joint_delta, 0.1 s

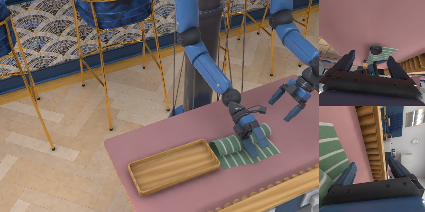R joints -9 4 74 -43 -10 135, 645 -152 78, 94 3 -34, 34 1 94, 92. L joints -7 12 83 39 -88 -81, 513 24 92, 2 -64 -77, 100 3 0, 94. Torso joints 816. Base. Camera 1365 -815 1201, -67 26 -70, 37 93 -1

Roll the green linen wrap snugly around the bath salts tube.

R506526461457514542501 B500500500
